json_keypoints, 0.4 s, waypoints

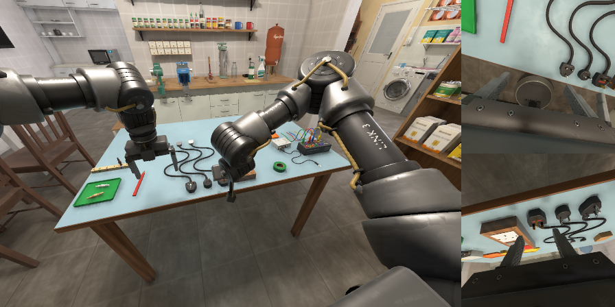R 550 -151 80, 64 -3 -76, 5 100 0, 58. L 583 79 139, 0 0 -100, 0 -100 0, 110. Camera 133 -29 497, 76 -26 -59, -33 -94 0
{"right": {"points": [472.9, -147.2, 171.9, 548.2, -190.0, 80.2, 552.2, -112.5, 80.2]}, "left": {"points": [583.0, 78.9, 258.7, 583.0, 13.9, 138.6, 583.0, 143.9, 138.7]}}

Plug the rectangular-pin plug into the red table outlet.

{"right": {"points": [499.6, -148.2, 106.2, 581.7, -191.7, 20.9, 586.1, -114.1, 20.9]}, "left": {"points": [583.0, 79.5, 258.6, 583.0, 14.5, 138.6, 583.0, 144.5, 138.6]}}
